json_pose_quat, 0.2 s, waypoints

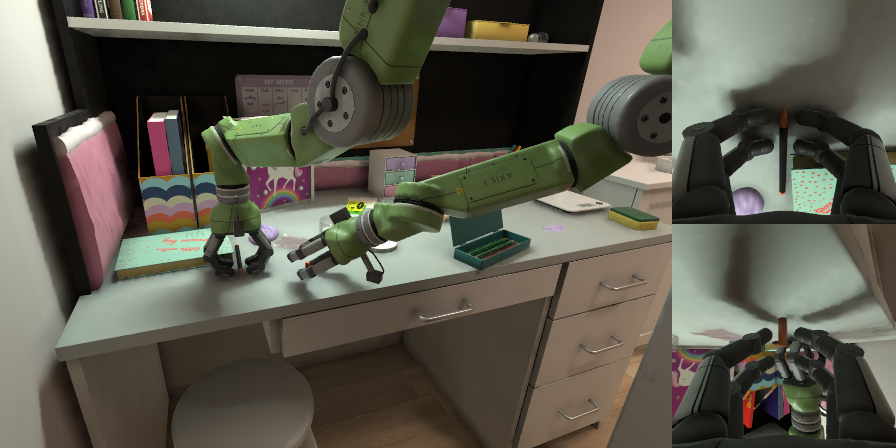R 415 285 777, 61 56 -56, -68 73 0, 24, tips 18 -20 147, 18 20 147, -18 20 147, -18 -20 147. L 479 400 738, 0 0 -100, 5 100 0, 21, tips 18 18 130, 18 -18 130, -18 -18 130, -18 18 131. Camera -202 450 1108, 87 -32 -37, -34 -94 2
{"right": {"position": [0.415, 0.285, 0.777], "rotation": [0.436, -0.323, 0.822, 0.172], "gripper": 0.024, "thumb": [0.018, -0.020, 0.147], "index": [0.018, 0.020, 0.147], "middle": [-0.018, 0.020, 0.147], "ring": [-0.018, -0.020, 0.147]}, "left": {"position": [0.479, 0.400, 0.738], "rotation": [0.002, -0.025, -1.000, -0.001], "gripper": 0.021, "thumb": [0.018, 0.018, 0.130], "index": [0.018, -0.018, 0.130], "middle": [-0.018, -0.018, 0.130], "ring": [-0.018, 0.018, 0.131]}}

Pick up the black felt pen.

{"right": {"rotation": [0.436, -0.323, 0.822, 0.171], "gripper": 0.022, "thumb": [0.018, -0.017, 0.147], "index": [0.018, 0.017, 0.147], "middle": [-0.018, 0.017, 0.147], "ring": [-0.018, -0.017, 0.147]}, "left": {"position": [0.478, 0.400, 0.737], "gripper": 0.019, "thumb": [0.018, 0.016, 0.131], "index": [0.018, -0.016, 0.131], "middle": [-0.018, -0.016, 0.131], "ring": [-0.018, 0.016, 0.131]}}
